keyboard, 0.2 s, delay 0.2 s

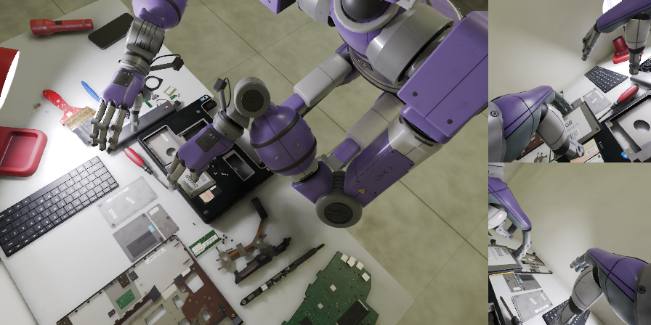R -213 658 392, -16 79 -59, -21 -61 -76, 96, tips 15 -12 123, 21 106 124, 4 106 125, -13 107 122. L -65 692 323, -17 97 -17, 73 24 64, 65, tips 15 -6 125, 24 -86 126, 6 -86 125, -10 -43 56. Base. Camera 788, 7 89 45, 100 -8 0

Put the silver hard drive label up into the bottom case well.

L> x15 B 0 -28 0.0
